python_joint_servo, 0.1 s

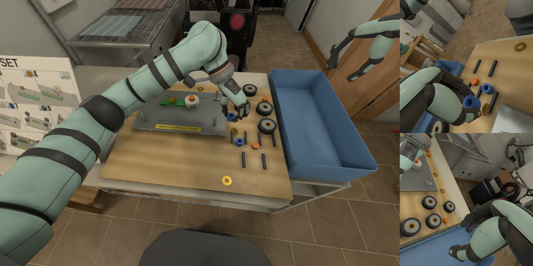R joints 75 78 -26 109 121 -101 50, 527 -252 244, 0 0 -100, 87 50 0, 34, tips 12 16 105, 18 62 105, 3 62 105. L joints 84 27 -45 79 132 -106 -18, 501 -37 98, 1 0 -100, 46 89 0, 16, tips 12 -24 105, 18 -53 106, 3 -53 105. Torso joints 162. Base. Head 7 42. Camera 196 9 444, 56 10 -82, 12 -99 -3
right.servo_j([1.307, 1.364, -0.445, 1.898, 2.109, -1.765, 0.879])
right.gripper.move(0.034)
right.move_thumb(0.012, 0.016, 0.105)
right.move_index(0.018, 0.062, 0.105)
right.move_middle(0.003, 0.062, 0.105)
left.servo_j([1.467, 0.473, -0.781, 1.387, 2.309, -1.855, -0.319])
left.gripper.move(0.016)
left.move_thumb(0.012, -0.024, 0.105)
left.move_index(0.018, -0.053, 0.106)
left.move_middle(0.003, -0.053, 0.105)
torso.move(0.162)
base.move(0.000, 0.000, 0.000)
head.move(0.127, 0.730)

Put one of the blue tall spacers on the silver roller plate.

right.servo_j([1.306, 1.365, -0.445, 1.898, 2.110, -1.765, 0.878])
right.move_thumb(0.012, 0.016, 0.104)
right.move_index(0.018, 0.061, 0.105)
right.move_middle(0.004, 0.062, 0.105)
left.servo_j([1.492, 0.515, -0.780, 1.299, 2.476, -2.009, -0.437])
left.gripper.move(0.002)
left.move_thumb(0.013, -0.035, 0.102)
left.move_index(0.017, -0.044, 0.103)
left.move_middle(0.003, -0.050, 0.104)
